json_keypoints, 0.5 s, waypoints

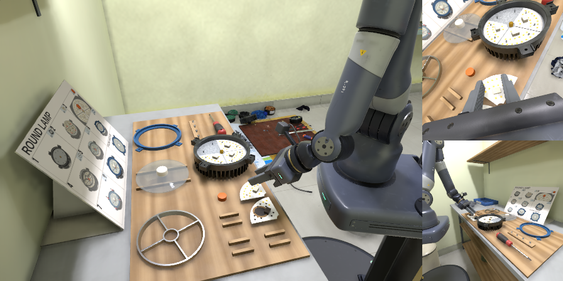R 365 106 71, 67 -29 -68, -39 -92 0, 34. Camera 384 696 545, 15 -84 -52, -99 -16 -2
{"arm": {"points": [283.9, 140.9, 152.9, 375.4, 131.2, 71.4, 354.3, 81.7, 71.3]}}

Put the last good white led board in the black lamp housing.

{"arm": {"points": [284.1, 141.9, 119.4, 375.7, 132.9, 37.8, 355.0, 83.3, 37.8]}}
